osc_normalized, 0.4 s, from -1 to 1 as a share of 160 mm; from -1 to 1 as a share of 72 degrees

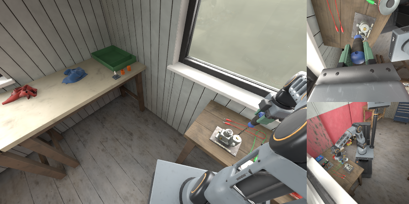R 391 -231 1047, 1 0 -100, -99 11 -1, 31. Base. Head 12 49. Camera 16 182 1476, 64 14 -75, 21 -98 0

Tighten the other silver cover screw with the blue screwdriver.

[0.011, 0.002, -0.065, 0.000, 0.002, 0.284, 0.54, 0.000, 0.000, 0.000, 0.000, 0.000]
